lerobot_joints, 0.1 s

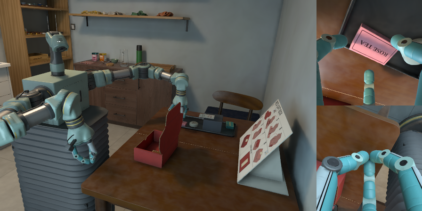R joints 97 75 -79 138 130 -107 -63, 363 -298 122, 22 13 -97, -93 34 -17, 3, tips 0 -9 146, 8 4 147, -8 5 146. L joints 100 46 -106 71 -112 102 45, 580 378 53, 0 0 -100, 59 81 0, 71, tips 0 44 147, 38 -22 146, -38 -22 147. Torso joints 196. Base. Camera 793 -962 620, -24 91 -34, 96 27 4
{"right_j1.pos": 97.0, "right_j2.pos": 74.7, "right_j3.pos": -78.6, "right_j4.pos": 137.7, "right_j5.pos": 130.3, "right_j6.pos": -106.9, "right_j7.pos": -63.1, "right_grip.pos": 2, "right_thumb_x.pos": 0.0, "right_thumb_y.pos": -9.3, "right_thumb_z.pos": 146.4, "right_index_x.pos": 8.4, "right_index_y.pos": 4.4, "right_index_z.pos": 146.6, "right_middle_x.pos": -8.3, "right_middle_y.pos": 5.0, "right_middle_z.pos": 146.4, "left_j1.pos": 100.4, "left_j2.pos": 46.3, "left_j3.pos": -105.7, "left_j4.pos": 70.9, "left_j5.pos": -112.3, "left_j6.pos": 102.2, "left_j7.pos": 45.4, "left_grip.pos": 50, "left_thumb_x.pos": 0.0, "left_thumb_y.pos": 43.5, "left_thumb_z.pos": 146.5, "left_index_x.pos": 37.8, "left_index_y.pos": -22.0, "left_index_z.pos": 146.3, "left_middle_x.pos": -37.8, "left_middle_y.pos": -21.9, "left_middle_z.pos": 146.6, "t1.pos": 196.0, "forward.pos": 0.0, "left.pos": 0.0, "turn_left.pos": 0.0}

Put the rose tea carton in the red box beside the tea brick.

{"right_j1.pos": 97.0, "right_j2.pos": 74.7, "right_j3.pos": -78.5, "right_j4.pos": 137.7, "right_j5.pos": 130.3, "right_j6.pos": -106.9, "right_j7.pos": -63.1, "right_grip.pos": 2, "right_thumb_x.pos": 0.0, "right_thumb_y.pos": -9.3, "right_thumb_z.pos": 146.4, "right_index_x.pos": 8.4, "right_index_y.pos": 4.5, "right_index_z.pos": 146.2, "right_middle_x.pos": -8.6, "right_middle_y.pos": 5.2, "right_middle_z.pos": 146.6, "left_j1.pos": 97.6, "left_j2.pos": 46.5, "left_j3.pos": -105.0, "left_j4.pos": 71.1, "left_j5.pos": -112.5, "left_j6.pos": 99.5, "left_j7.pos": 47.2, "left_grip.pos": 51, "left_thumb_x.pos": 0.0, "left_thumb_y.pos": 43.1, "left_thumb_z.pos": 146.6, "left_index_x.pos": 37.4, "left_index_y.pos": -21.6, "left_index_z.pos": 146.4, "left_middle_x.pos": -37.7, "left_middle_y.pos": -21.7, "left_middle_z.pos": 146.6, "t1.pos": 196.1, "forward.pos": 0.0, "left.pos": 0.0, "turn_left.pos": 0.0}
